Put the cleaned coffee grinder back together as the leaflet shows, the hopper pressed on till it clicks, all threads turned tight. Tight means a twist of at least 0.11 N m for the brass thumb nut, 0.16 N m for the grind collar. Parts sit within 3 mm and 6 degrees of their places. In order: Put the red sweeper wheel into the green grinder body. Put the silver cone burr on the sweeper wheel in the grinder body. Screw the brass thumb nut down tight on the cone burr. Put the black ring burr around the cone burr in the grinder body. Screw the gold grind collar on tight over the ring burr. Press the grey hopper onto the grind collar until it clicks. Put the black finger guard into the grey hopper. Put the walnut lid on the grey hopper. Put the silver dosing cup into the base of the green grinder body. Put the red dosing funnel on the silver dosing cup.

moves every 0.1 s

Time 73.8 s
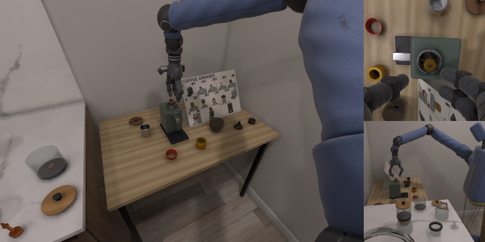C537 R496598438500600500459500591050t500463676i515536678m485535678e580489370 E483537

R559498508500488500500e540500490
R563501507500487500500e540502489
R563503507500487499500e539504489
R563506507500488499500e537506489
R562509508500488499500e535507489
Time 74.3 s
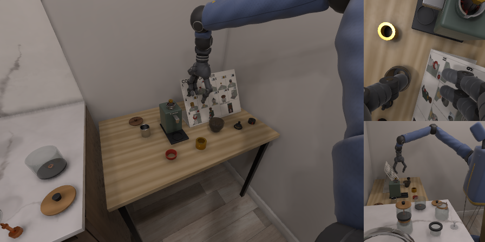C537 R529600442499600500439500580052t500462676i515537678m485537678e602489363 E483537

R562511508500488499500e534509489
R562513507501489499500e532511490
R562515507501489499500
R561517507500489499500e535526494
R560519507500490500500e533527495
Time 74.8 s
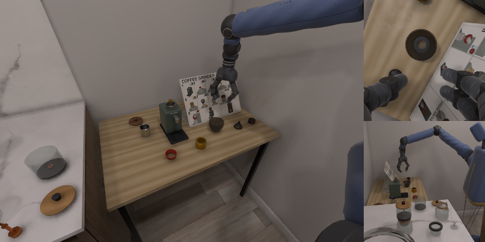C537 R563608446500600500424500565053t500462676i515537678m485537678e621497357 E483537

R559523507500490500500
R558524507501490499500e528529494
R558527506501491499500e526532496
R557530505501491499500e522529496
R554532505501492499500e521533497
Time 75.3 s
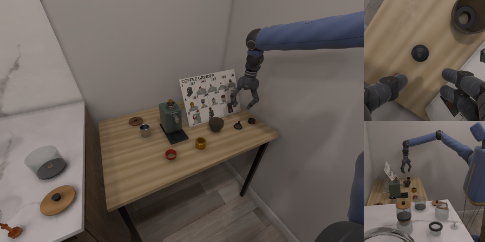C537 R594623450499600500413499550053t500462676i515537678m485537678e637510352 E483537

R552535505501493499500e519536499
R545534504500494499500e515535500
R535530503501495499500e510528501
R520523501501497500500
R509515500
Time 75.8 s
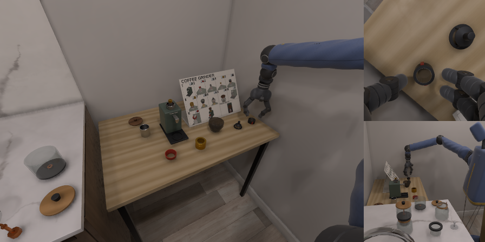C537 R616641452499600499409500540053t500462676i515537678m485537678e644525350 E483537

R502507499
hold
hold
hold
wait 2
R499497500
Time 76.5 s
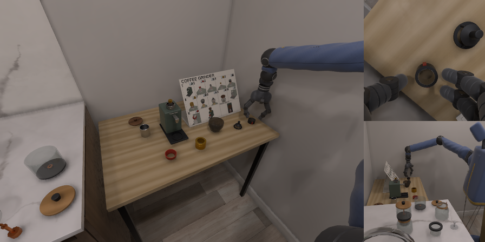C537 R616643452500600500409500540053t500462676i515537678m485537678e645526351 E483537

hold
hold
hold
R500507499e498511505
R500516499e499521507
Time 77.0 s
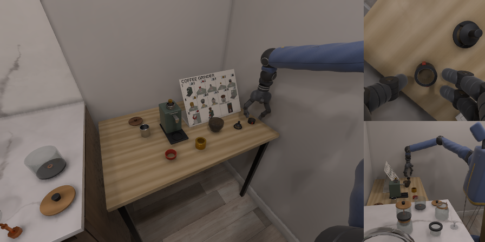C537 R616644453500600500409500540053t500462676i515537678m485537678e645527351 E483537

R500520499
R500515499
R499507499
hold
hold
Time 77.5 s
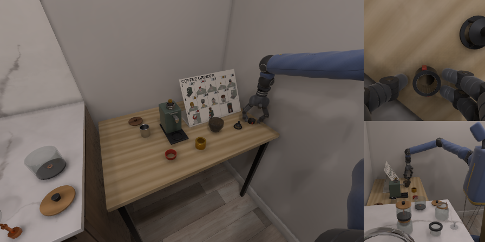C537 R617651453500600500409500540053t500462676i515537678m485537678e645532352 E483537

hold
Rt500504500i500496500m500495500
Ri500495500
Rt500504500i500495500m500494500
Rt500504500i500495500m500494500
Rt500504500i500495500m500494500
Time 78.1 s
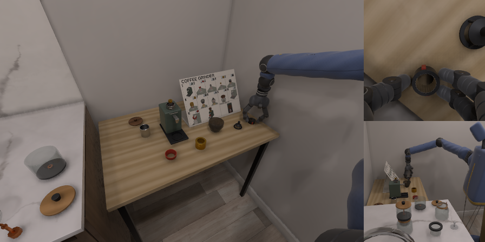C537 R617651453500600500409500540039t500468676i515530678m485529678e645532352 E483537

Rt500504500i500495500m500494500
Rt500504500i500495500m500498500
Rt500499500i500499500m500500499
Rt500504499i500497499m500495498
Rt500508498i500494498m500492498
hold
Rt500508498
Rt500508498
Rm500493498
Rt500509497i500494498
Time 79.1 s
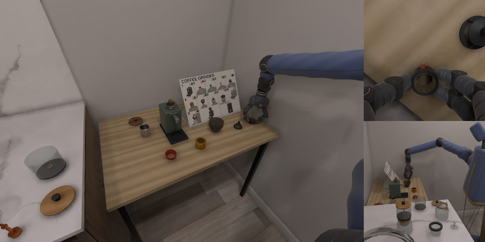C537 R617651453500600500409500540035t500469676i515527678m485527678e645532352 E483537

R499496498m500492498
R498486498500499499500
R494473498500497499500t500509498i500493499
R483461496500492500500t500510498m500491498
R472454494500486500500t500511497i500492498e492481502
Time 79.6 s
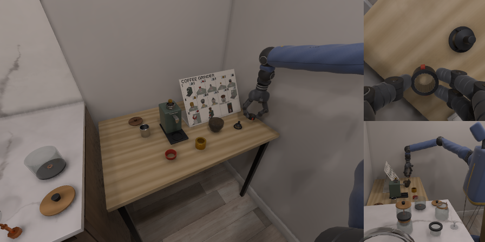C537 R610637452500600501404500529035t500470676i515527678m485527678e645526350 E483537

R462453493500482500500e486477506
R456456493500479500500m500490497e483476507
R453461492499477500500e480477509
R452464492499476500500
R449466492500476500500
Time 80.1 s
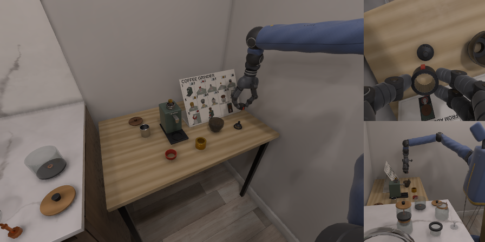C537 R588618449500600500400500492035t500470676i515527678m485527678e638515353 E483537

R448469491500475500500
R448471491499475500500e473480512
R447473492499475500500e471480512
R446475491500474500500e470481512
R446478491500474500500e467476510
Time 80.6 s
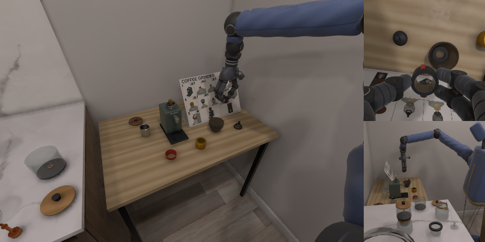C537 R560605445500600500415501447035t500470676i515527678m485527678e625504358 E483537

R446479491500474500500e462470508
R445480491500473501500e462474508
R445482491500473501500
R445485491500473500500
R444487491500473500500
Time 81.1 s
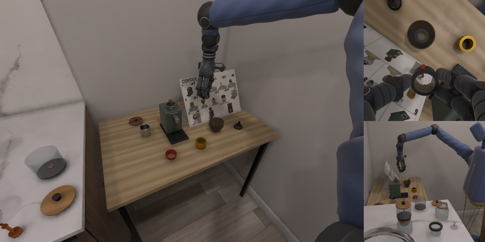C537 R531596441501600500451501413035t500470676i515527678m485527678e606491362 E483537

R443488491500473500500e459488510
R444490491499473501500e458488508
R443491491500473501500e457490508
R444494491500473501500e457493508
R445496492500474500500
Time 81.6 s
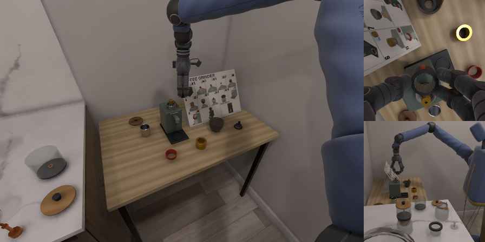C537 R501592438501600500500500400035t500470676i515527678m485527678e583483365 E483537

R453499493500477500500
R462501494500482501500e474506508
R478504496500489501500e488510508
R490507497501495501500
R497505498
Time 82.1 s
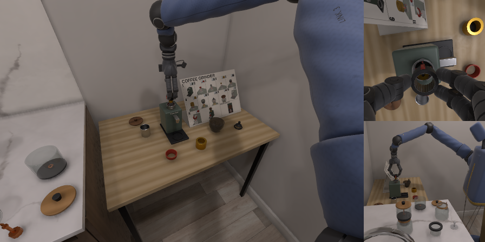C537 R487595436500600500524500403035t500470676i515527678m485527678e571484368 E483537

hold
hold
R499503500
R499509502
R499513501
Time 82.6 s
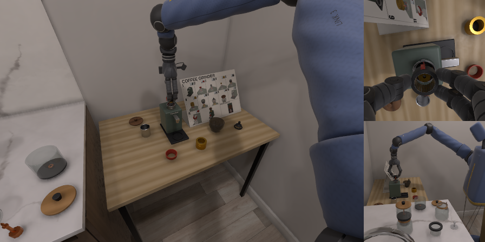C537 R487598437500600500523500403035t500470676i515527678m485527678e571486369 E483537

R499514500
R500512499
R500507498
R499502498
hold
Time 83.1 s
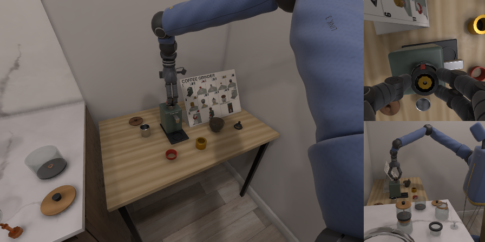C537 R487603437500600500523500403035t500470676i515527678m485527678e572489371 E483537

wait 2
R500499498
R500500498
R500503498
R499506499
R499506499
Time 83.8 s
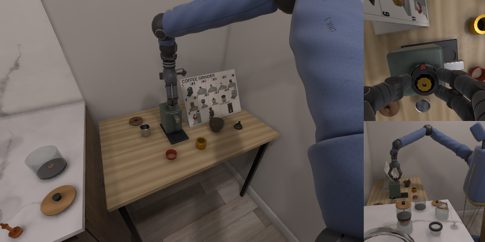C537 R487605437500600500523500403035t500470676i515527678m485527678e572490372 E483537

R499505499500499500500
hold
R500500498500500500500
Rt500512497m500491498
R499499499
Rt500509497i500494498m500494498
Rt500503499i500498499m500498499
Rt500499500i500501500m500501500
Rt500498500i500502500m500502500
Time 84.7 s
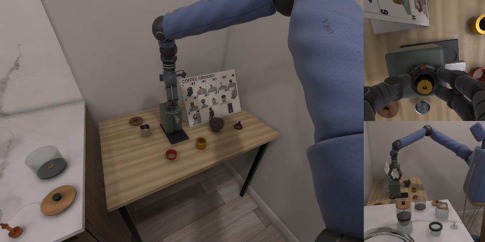C537 R487607437500600500524500403037t500468676i515528678m485528678e572491372 E483537

Rt500497500i500503500m500503500
Rt500496500i500504500m500504500
Rt500494500i500507500m500507500
Rt500497500i500505500
hold
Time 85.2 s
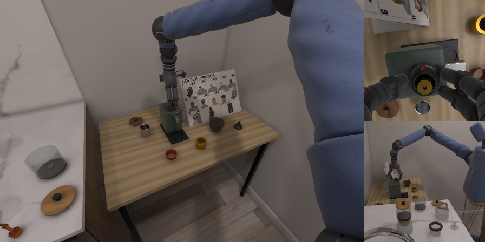C537 R487607437500600500524500403050t500463676i515535678m485535678e572491372 E483537

hold
hold
hold
R500488499
R500478499t500496500i500505500m500504500
R500475498t500491500i500510500m500509500
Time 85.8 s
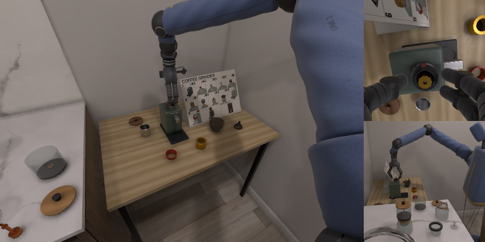C537 R487602437500600500524500403054t500461676i515537678m485537678e572489371 E483537

R501478496500499500500e497489494
R508480492500495500500e505487492
R517483486500490499500
R529488477500484500500
R536496471500479500500
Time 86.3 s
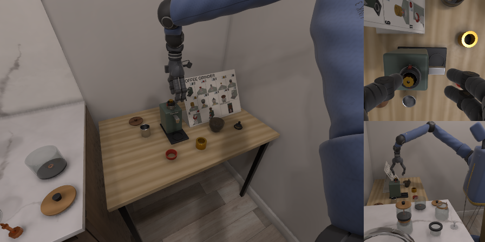C537 R497594430500600501541501409068t500454676i515545678m485544678e580482365 E483537

R539506468500476500500
R537517468499475499500
R534527469499476499500e539516496
R531533471499477500500e540526500
R528538473500478500500e536527501
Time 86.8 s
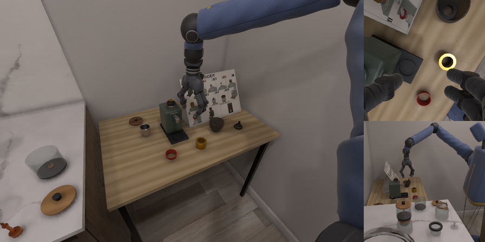C537 R515607414500600500577500436068t500454676i515545678m485544678e603486361 E483537

R526542475500480500500e533533504
R522544477500481500500e530539507
R520546479499483500500
R515542483500486500500
R511537486500489500500e517535506
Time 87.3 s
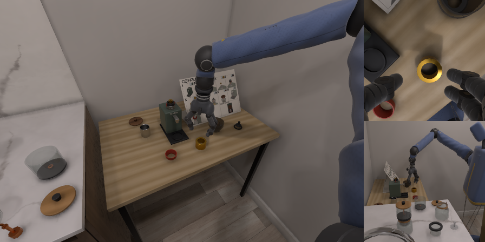C537 R525631403500600500593500463068t500454676i515545678m485544678e616502362 E483537

R507527491500493500500e511533507
R504519495500497500500
R500508498500499500500
hold
hold
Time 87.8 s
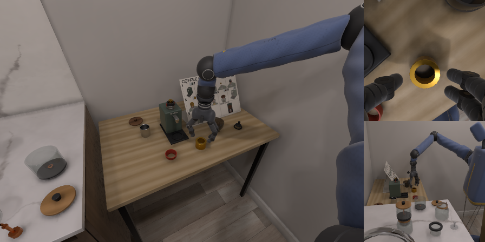C537 R527639402500600500595500468068t500454676i515545678m485544678e620511364 E483537

hold
R499509500
R498520501
R498523500
R498518499
